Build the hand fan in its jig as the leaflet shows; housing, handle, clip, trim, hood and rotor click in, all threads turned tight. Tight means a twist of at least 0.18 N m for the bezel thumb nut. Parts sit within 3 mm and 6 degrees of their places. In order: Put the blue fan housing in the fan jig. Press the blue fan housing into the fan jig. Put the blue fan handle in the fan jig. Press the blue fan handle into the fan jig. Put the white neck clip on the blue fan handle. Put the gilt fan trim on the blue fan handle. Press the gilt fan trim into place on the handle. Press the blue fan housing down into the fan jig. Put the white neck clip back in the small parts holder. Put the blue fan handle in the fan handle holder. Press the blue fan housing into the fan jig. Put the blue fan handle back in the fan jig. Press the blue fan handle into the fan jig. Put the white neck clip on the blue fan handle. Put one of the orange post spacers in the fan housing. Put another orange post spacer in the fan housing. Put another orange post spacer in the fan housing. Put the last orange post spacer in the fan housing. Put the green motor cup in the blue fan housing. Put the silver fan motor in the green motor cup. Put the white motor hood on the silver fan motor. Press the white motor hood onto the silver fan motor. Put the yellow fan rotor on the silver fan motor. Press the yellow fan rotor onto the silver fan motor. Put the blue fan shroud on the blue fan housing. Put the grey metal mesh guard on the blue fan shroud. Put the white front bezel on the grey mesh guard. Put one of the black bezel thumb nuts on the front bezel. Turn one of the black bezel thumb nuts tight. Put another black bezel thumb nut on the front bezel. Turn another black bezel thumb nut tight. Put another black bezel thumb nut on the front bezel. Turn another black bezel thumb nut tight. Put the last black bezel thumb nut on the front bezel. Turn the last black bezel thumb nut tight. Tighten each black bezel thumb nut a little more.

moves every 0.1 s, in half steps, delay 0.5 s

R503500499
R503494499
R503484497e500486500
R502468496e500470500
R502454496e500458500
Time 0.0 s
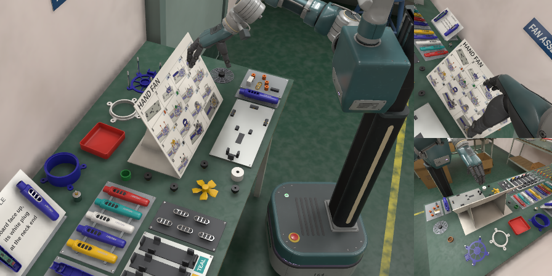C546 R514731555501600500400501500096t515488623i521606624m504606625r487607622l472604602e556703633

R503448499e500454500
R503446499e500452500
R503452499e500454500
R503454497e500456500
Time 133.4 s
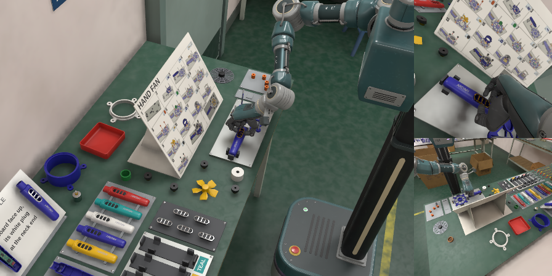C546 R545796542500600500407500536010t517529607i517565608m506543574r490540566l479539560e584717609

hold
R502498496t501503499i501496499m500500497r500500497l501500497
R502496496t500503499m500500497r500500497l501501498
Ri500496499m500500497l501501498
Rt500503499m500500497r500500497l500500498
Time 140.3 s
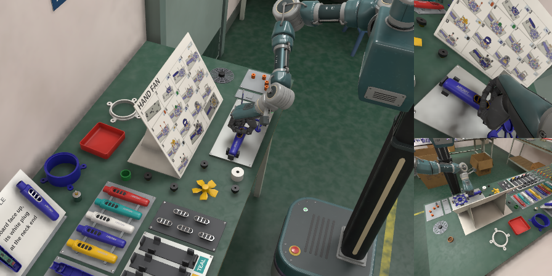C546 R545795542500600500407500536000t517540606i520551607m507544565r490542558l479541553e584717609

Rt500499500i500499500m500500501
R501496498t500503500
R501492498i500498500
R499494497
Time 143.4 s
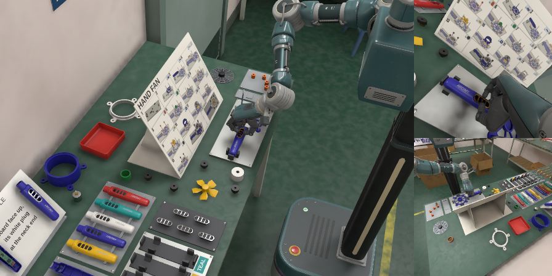C546 R545795542500600500407500536006t518532606i518561608m506545564r490541558l478541552e584718609

Ri500503499m500500502r500500501l501500501
Rm500500505r500500503l500500503
Rm500500506r500500504l500499503
R500496500m500500506r500500504
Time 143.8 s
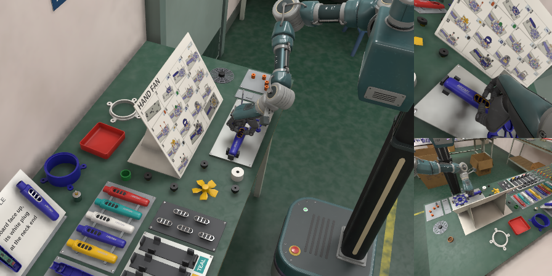C546 R545795542500600500407500536006t517532606i518562609m506544565r490541559l478540552e584718609

R500492500r500500503l500500502
R500488500l501500502
R501490498m500500501r500500502
R501492498m500500501l501500502
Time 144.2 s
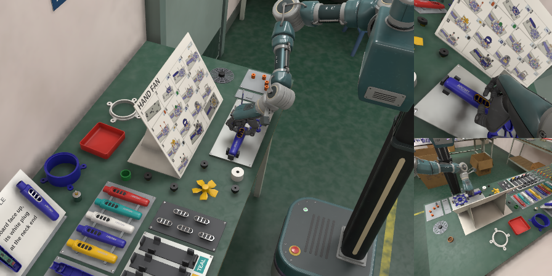C546 R545795542500600500407500536010t518529606i518565607m506543569r490541561l478540554e584718609

hold
Rl500500502
hold
hold
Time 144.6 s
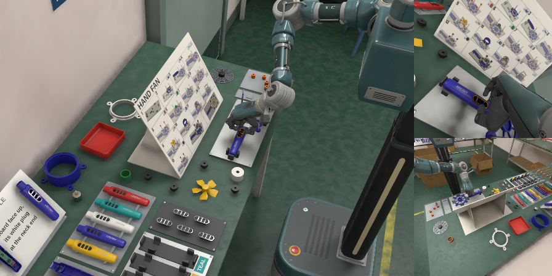C546 R545794542500600500407500536011t518529606i518565608m506543573r490541564l478540557e584717609

hold
Rt500505500i500495500
hold
Ri500495500
Ri501495500
Rt500501500i501495500
Rt500502500i501495500
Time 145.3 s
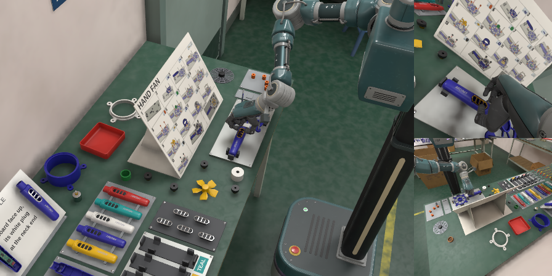C546 R545793542500600500407500536010t518529606i518565608m506543574r490541566l479539559e584716610

Rt500503500i500495500
Rt500503500i500495500
Rt500503500
Rt500503500
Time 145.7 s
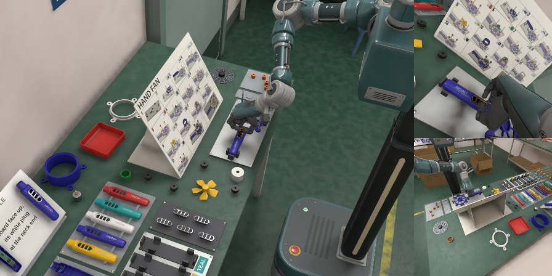C546 R545793542500600500407500536002t518534606i518558608m506543574r490541566l479539559e584716610

R503504497t500503500e498496499
R503512497t500504500
R501516498t500504500
R501518498t500501499i500497499
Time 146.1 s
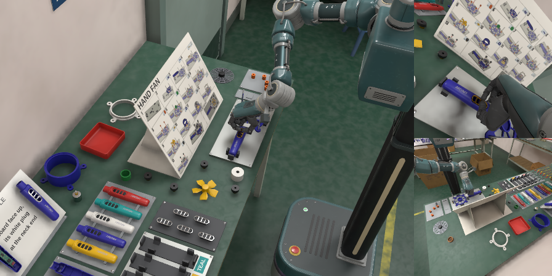C546 R545793542500600500407500536000t518537606i519553608m506543574r490541566l479539559e584716610

R501520498t500501498i500497498m500500498r500500498l500500498
R501526498t501503498i501495498m500500497r500500497
R503530497m500500497l501500497
R503534497m500500497r500500497
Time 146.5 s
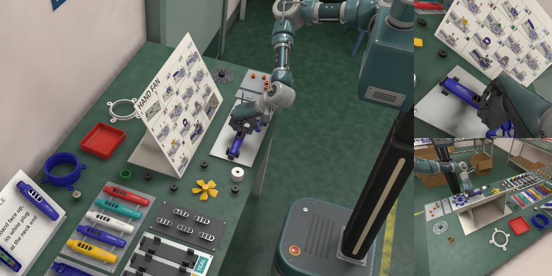C546 R545795542500600500407500536000t518540607i519552608m506543574r490541566l479539559e584716609

R505536498m500500497r500500497l501501498
Ri500497501m500500497l500500498
Rm500500497r499500497l500500498
Rm500500497l500500498
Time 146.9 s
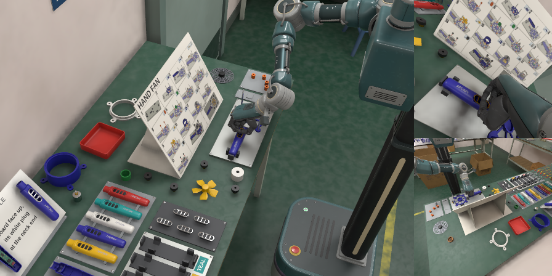C546 R545796542499600500407499536000t517539604i520550605m506543572r490541563l478540558e584718609

Rr500501498l500501498
hold
Rm500501499l500501499
Rm500501499r499501499
hold
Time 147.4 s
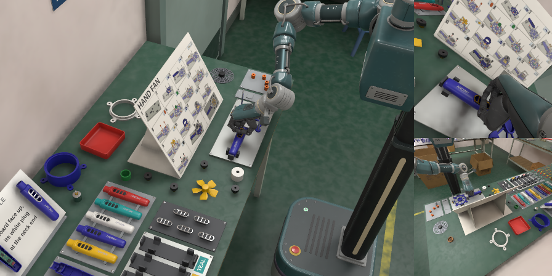C546 R544796542498600499407498536000t517539604i520550605m506543568r490540560l479540555e584718609

hold
R507528499
R507518499
R507510499e496496498
R507506499
R506506500
R506506500
hold
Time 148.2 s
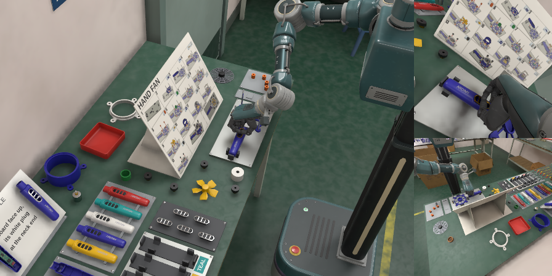C546 R544796542498600499407499536000t517539604i520550605m507544565r490542557l478541552e584718609

hold
hold
Rt500502499i500499499m500500501r500500501
Rt500496501i499506501m500499504r500500502l501498502
